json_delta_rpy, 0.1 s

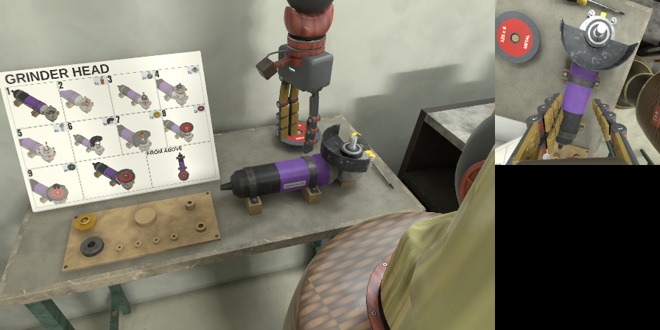R 446 -50 955, 0 -1 -100, -98 -18 0, 52. Camera -31 256 1345, 71 -29 -64, -39 -92 -2

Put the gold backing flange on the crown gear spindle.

{"arm": {"position": {"x": 4.8, "y": 27.9, "z": -2.0}, "rotation": {"roll": 0.0, "pitch": 0.0, "yaw": 4.0}}}
